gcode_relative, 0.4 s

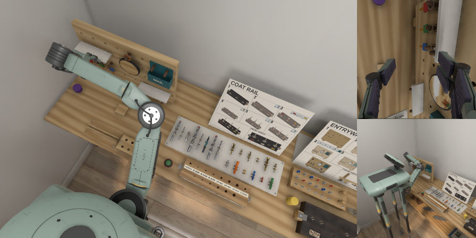R 665 448 298, 46 13 -88, 89 2 46, 72. Base. Camera 278 -110 1100, 39 11 -92, 43 -90 7

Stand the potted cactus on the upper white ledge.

G91 G1 X-51.4 Y-79.6 Z-14.0 A6.3 B3.2 C3.7 S72.2
